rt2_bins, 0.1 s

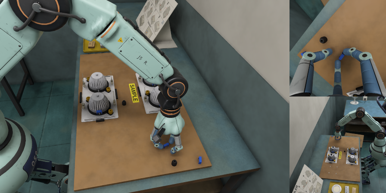R 520 -109 36, 4 -16 -99, -31 94 -17, 33, tips 0 -24 147, 21 12 146, -21 12 147. Base. Camera 332 -469 637, 18 70 -69, 98 -21 4

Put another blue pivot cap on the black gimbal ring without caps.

0 128 128 128 127 127 128 195 128 128 128 128 128 128 128 128 128 128 128 128
